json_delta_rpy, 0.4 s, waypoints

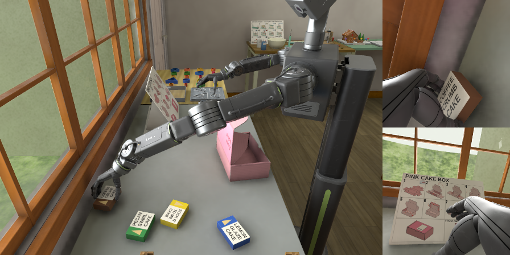R 556 -197 196, 20 64 -74, 95 6 31, 81, tips 13 -10 103, 17 89 104, 3 89 105, -11 91 103, -24 88 86. L 613 566 40, -10 41 -91, -97 -24 0, 56, tips 13 -6 105, 18 -74 106, 3 -74 105, -11 -74 102, -23 -70 92. Base. Camera 17 1076 706, 39 -79 -48, -90 -44 -2

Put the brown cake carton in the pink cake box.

{"right": {"position": {"x": 0.1, "y": -1.0, "z": -0.6}, "thumb": {"thumb_x": 0.3, "thumb_y": 0.6, "thumb_z": 0.1}, "index": {"index_x": -0.2, "index_y": 0.0, "index_z": 0.2}, "ring": {"ring_x": 0.0, "ring_y": -1.0, "ring_z": -0.1}, "little": {"little_x": 0.1, "little_y": 0.6, "little_z": -0.5}}, "left": {"position": {"x": -18.5, "y": -53.5, "z": 60.0}, "rotation": {"roll": 0.1, "pitch": 0.0, "yaw": -8.6}, "grip": 0.52, "thumb": {"thumb_x": -0.1, "thumb_y": -13.9, "thumb_z": -0.9}, "index": {"index_x": -0.1, "index_y": 7.5, "index_z": 0.0}, "middle": {"middle_x": 0.0, "middle_y": 5.0, "middle_z": -0.3}, "ring": {"ring_x": 0.2, "ring_y": 1.8, "ring_z": 0.0}, "little": {"little_x": -0.1, "little_y": 0.0, "little_z": 0.0}}, "base": {"forward": 0.3, "left": -0.1, "turn_left": 0.0}}
